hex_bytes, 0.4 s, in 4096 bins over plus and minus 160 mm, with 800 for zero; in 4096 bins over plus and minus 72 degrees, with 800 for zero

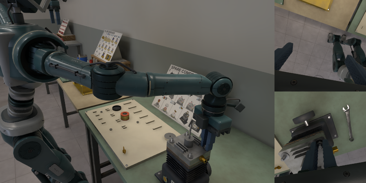R 224 408 508, 0 100 0, 38 0 -92, 12. L -516 93 1309, 0 100 0, 60 0 -80, 110. Base. Camera 605, 0 40 92, 100 0 0

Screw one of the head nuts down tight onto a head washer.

8008008007FF800804C03800800800800800800000800800800
